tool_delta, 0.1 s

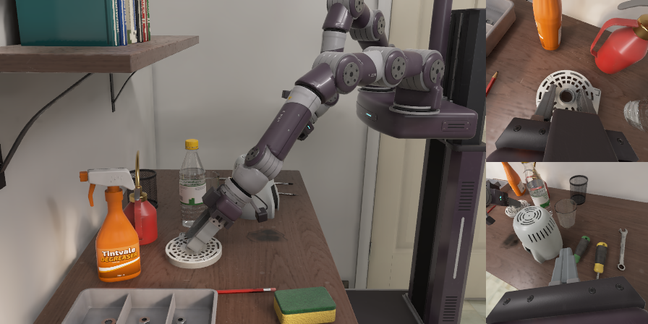R 87 341 1312, -69 63 -34, -49 -7 87, 0. L -103 447 935, -66 74 -11, -17 0 98, 43. Camera 1246, 0 28 96, 100 -1 0

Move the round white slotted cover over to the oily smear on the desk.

L500500500500500500476
